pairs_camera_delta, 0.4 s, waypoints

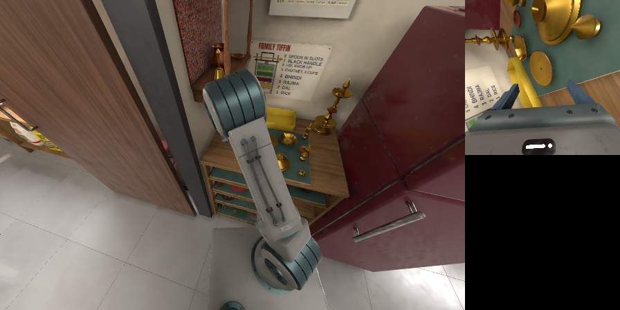R 117 -81 815, 59 4 81, -50 80 33, 99. Base. Camera 671, 0 -65 -76

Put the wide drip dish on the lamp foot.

position x=+11 y=+12 z=+26 rotation rx=-0.5 ry=+0.4 rz=-0.3 grip=-69 | base forward=+0 left=+0 turn_left=+0.0
